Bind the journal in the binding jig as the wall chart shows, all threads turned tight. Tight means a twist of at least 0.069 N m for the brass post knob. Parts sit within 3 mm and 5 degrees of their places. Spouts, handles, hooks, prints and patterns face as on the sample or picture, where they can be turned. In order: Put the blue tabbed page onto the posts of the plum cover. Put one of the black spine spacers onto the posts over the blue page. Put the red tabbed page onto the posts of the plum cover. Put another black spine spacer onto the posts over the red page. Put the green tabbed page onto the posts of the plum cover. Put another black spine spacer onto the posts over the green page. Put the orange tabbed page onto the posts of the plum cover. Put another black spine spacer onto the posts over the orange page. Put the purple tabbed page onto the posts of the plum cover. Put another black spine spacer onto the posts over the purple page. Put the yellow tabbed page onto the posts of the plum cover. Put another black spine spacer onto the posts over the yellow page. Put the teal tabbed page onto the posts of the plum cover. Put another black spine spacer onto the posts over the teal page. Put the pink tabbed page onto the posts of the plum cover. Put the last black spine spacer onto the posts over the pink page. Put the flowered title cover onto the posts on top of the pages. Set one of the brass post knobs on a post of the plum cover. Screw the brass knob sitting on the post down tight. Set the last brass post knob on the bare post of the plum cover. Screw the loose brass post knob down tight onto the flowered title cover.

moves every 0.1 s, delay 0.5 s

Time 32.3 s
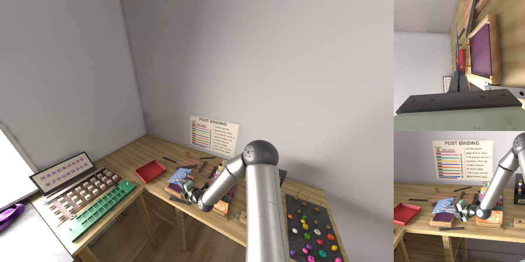C527 R474661391436526572526596489002e550565334

R499512501498500496500
R499508501499500497500
hold
hold
hold
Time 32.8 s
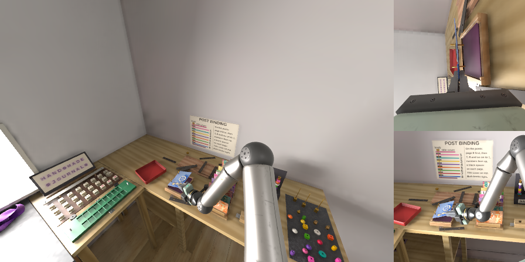C527 R473669391438533571532594485002e548568336

R501500500500500500532
hold
hold
hold
R500500499
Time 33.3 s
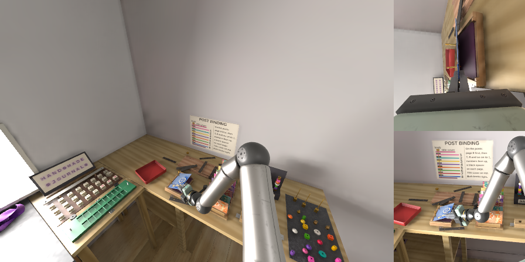C527 R473671391439535571535592484002e546569337

R501500497
R504500493
R507499489
R509499486
R510500484e508498496
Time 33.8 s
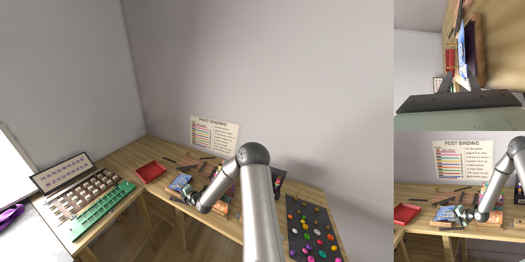C527 R473671391439535571535592484034e546569337

R510499484e509497495
R511495485e508493493
R508488487499499501500
R506481488497498501500
R502473489495496502500
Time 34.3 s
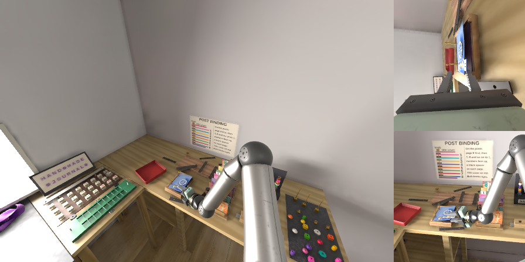C527 R477670385439535571535592484034e549567335

R499466492493493504500
R498464496491492505500e519474464
R498465502489491506500
R499470508489491506500
R502477515490492505500
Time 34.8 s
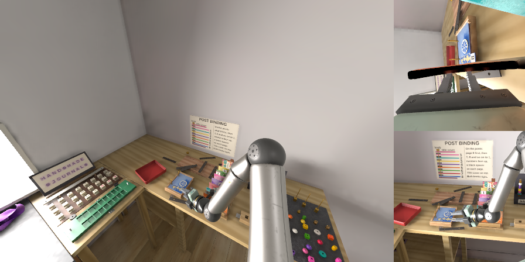C527 R481662378436537567534592482034e552557326

R505485521490494503500
R508494525491496501500
R509501528491498498500
R509508529491501494500
R508513528490502490500
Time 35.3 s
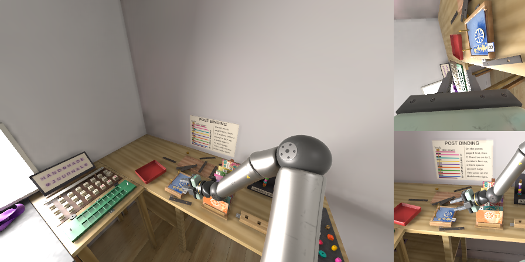C527 R481644380423541549528591469034e565549312

R506516528490503488500
R504516528491505487500
R503517528491506487500
R502517529490507487500
R501518530490508487500
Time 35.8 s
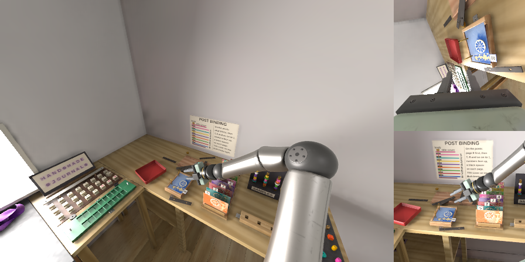C527 R485646395426555539536581454034e566553317

R500519530491508486500
R499520530491508486500
R498519531491509487500
R498519531491509487500
R497519530492509487500
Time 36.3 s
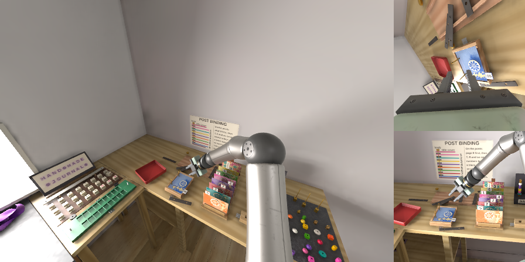C527 R487655411446577534547561436034e539553324

R496520530492509487500
R497519529492509488500
R497518528493508490500
R497513523495507492500
R498509516497505494500
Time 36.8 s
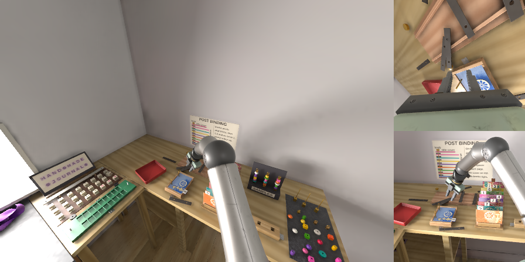C527 R486666430475594525548534419034e513568334

R499505509498502496500
hold
hold
hold
hold
